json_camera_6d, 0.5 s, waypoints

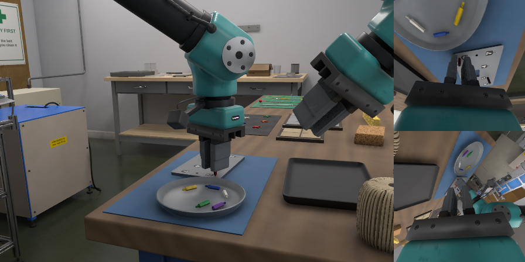R 152 -17 453, -59 65 47, -80 -37 -48, 14. L 33 55 618, 2 98 22, -67 -15 73, 13. Camera 224, -2 -98 -22
{"right": {"position": [0.152, -0.017, 0.453], "rotation": [0.138, 0.658, -0.740, -0.795, -0.372, -0.479], "gripper": 0.014}, "left": {"position": [0.033, 0.055, 0.618], "rotation": [-0.745, 0.162, -0.647, -0.667, -0.152, 0.729], "gripper": 0.013}}

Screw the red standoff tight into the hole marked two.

{"right": {"position": [0.152, -0.017, 0.453], "rotation": [0.138, 0.658, -0.740, -0.795, -0.372, -0.479], "gripper": 0.014}, "left": {"position": [0.033, 0.056, 0.618], "rotation": [0.196, 0.211, -0.958, -0.980, 0.062, -0.187], "gripper": 0.013}}
